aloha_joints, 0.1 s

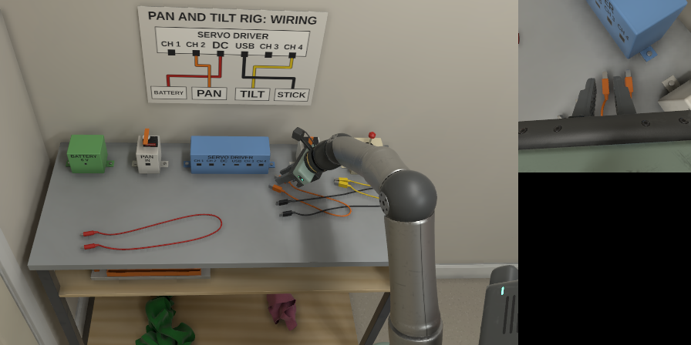R joints 23 22 -17 106 59 41 -92, 559 -263 66, 60 12 -79, 20 -98 0, 22. Torso joints 342. Camera 88 599 1154, 36 -57 -74, -80 -60 7
[0.405, 0.389, -0.299, 1.853, 1.023, 0.718, -1.600, 0.20, 0.342]

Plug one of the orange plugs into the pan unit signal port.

[0.407, 0.391, -0.299, 1.849, 1.019, 0.727, -1.598, 0.20, 0.342]
